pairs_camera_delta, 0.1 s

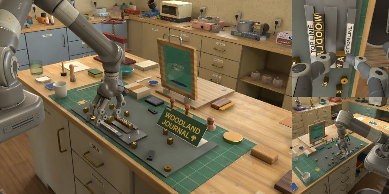R -153 80 1285, -5 92 40, -74 23 -63, 15, tips 0 -20 176, 30 94 176, 0 19 178, -30 97 176. Base. Camera 693, 2 -91 -42

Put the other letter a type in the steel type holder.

position x=+0 y=+10 z=+4 rotation rx=-0.6 ry=+0.0 rz=+0.4 grip=-15 thumb thumb_x=+0 thumb_y=+14 thumb_z=-5 index index_x=+0 index_y=+0 index_z=+0 middle middle_x=+0 middle_y=-22 middle_z=-9 ring ring_x=+0 ring_y=-1 ring_z=+0 | base forward=+0 left=+0 turn_left=+0.0
